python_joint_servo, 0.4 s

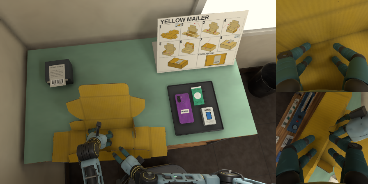R joints 9 -4 -79 93 -24 -66 49, 299 200 75, 57 41 -71, 58 41 70, 30, tips 18 -23 131, 19 23 131, -19 23 131, -19 -22 131. L joints -16 9 8 112 22 -75 63, 409 277 26, 39 -16 -91, -37 -93 0, 49, tips 19 32 131, 19 -33 131, -19 -33 131, -19 32 131. Torso joints 794. Base. Camera 236 149 1104, 31 -7 -95, -17 -99 1
right.servo_j([0.155, -0.068, -1.371, 1.620, -0.415, -1.160, 0.847])
right.gripper.move(0.030)
right.move_thumb(0.018, -0.023, 0.131)
right.move_index(0.019, 0.023, 0.131)
right.move_middle(-0.019, 0.023, 0.131)
right.move_ring(-0.019, -0.022, 0.131)
left.servo_j([-0.285, 0.162, 0.146, 1.958, 0.392, -1.306, 1.102])
left.gripper.move(0.049)
left.move_thumb(0.019, 0.032, 0.131)
left.move_index(0.019, -0.033, 0.131)
left.move_middle(-0.019, -0.033, 0.131)
left.move_ring(-0.019, 0.032, 0.131)
torso.move(0.794)
base.move(0.000, 0.000, 0.000)

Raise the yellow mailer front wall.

right.servo_j([0.186, -0.082, -1.336, 1.560, -0.369, -1.127, 0.821])
right.move_index(0.019, 0.023, 0.132)
right.move_ring(-0.019, -0.016, 0.130)
left.servo_j([-0.288, 0.158, 0.138, 1.928, 0.387, -1.270, 1.088])
left.gripper.move(0.048)
left.move_thumb(0.019, 0.033, 0.131)
left.move_middle(-0.019, -0.035, 0.132)
left.move_ring(-0.019, 0.046, 0.132)
torso.move(0.793)
